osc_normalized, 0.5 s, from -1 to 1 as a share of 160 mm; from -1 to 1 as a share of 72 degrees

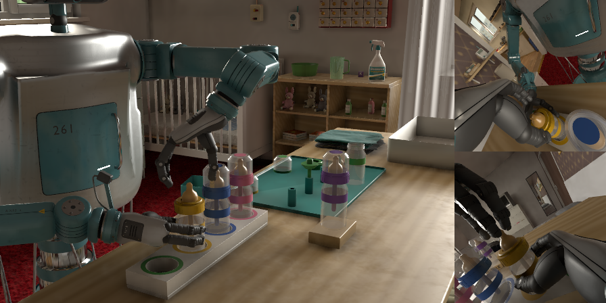R 478 43 875, 6 96 -26, 100 -6 0, 48, tips 15 14 124, 21 76 125, 4 77 125. L 469 54 975, 0 0 -100, 45 89 0, 72, tips 19 -3 124, 20 -90 126, 4 -91 125. Base. Camera 1260 -578 1291, -71 66 -25, 68 73 -1

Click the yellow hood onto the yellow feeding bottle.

[0.000, 0.000, 0.000, 0.000, 0.000, 0.000, 0.31, 0.000, 0.000, 0.000, 0.000, 0.000, 0.000, 0.000, 0.000, 0.000, -0.332, 0.571, 0.186, 0.002, 0.001, 0.043, -0.47, -0.007, -0.006, 0.000, 0.003, 0.008, 0.001, -0.001, 0.009, 0.001, 0.000, 0.000, 0.000]
